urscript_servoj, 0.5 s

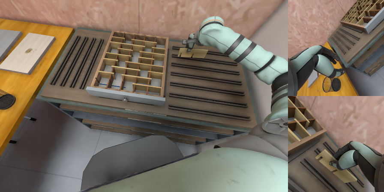R joints 33 66 -27 103 64 -86 82, 535 -385 125, 0 0 -100, 94 -35 0, 1, tips 13 32 104, 19 45 106, 4 46 105. L joints 26 120 -38 123 122 -28 -3, 403 389 229, 0 0 -100, -90 43 0, 25, tips 13 -20 104, 18 -58 105, 3 -58 105. Torso joints 242. Base. Camera 123 -19 587, 42 -15 -89, -27 -96 3
servoj([0.5764, 1.1445, -0.4662, 1.8037, 1.1157, -1.4979, 1.4317]) # right
rq_move(253) # right
set_thumb([0.013, 0.032, 0.104]) # right
set_index([0.019, 0.045, 0.106]) # right
set_middle([0.004, 0.046, 0.105]) # right
servoj([0.4591, 2.1013, -0.6713, 2.1447, 2.1316, -0.4806, -0.0531]) # left
rq_move(175) # left
set_thumb([0.013, -0.020, 0.104]) # left
set_index([0.018, -0.058, 0.105]) # left
set_middle([0.003, -0.058, 0.105]) # left
set_torso([0.242])
set_base([0.000, 0.000, 0.0000])

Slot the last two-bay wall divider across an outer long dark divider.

servoj([0.6350, 1.1809, -0.4466, 1.8883, 1.3981, -1.3356, 0.8346]) # right
rq_move(255) # right
set_thumb([0.016, 0.050, 0.097]) # right
set_index([0.016, 0.034, 0.102]) # right
set_middle([0.004, 0.040, 0.102]) # right
servoj([0.4586, 2.1000, -0.6704, 2.1437, 2.1310, -0.4818, -0.0521]) # left
rq_move(174) # left
set_base([0.000, 0.000, -0.0003])
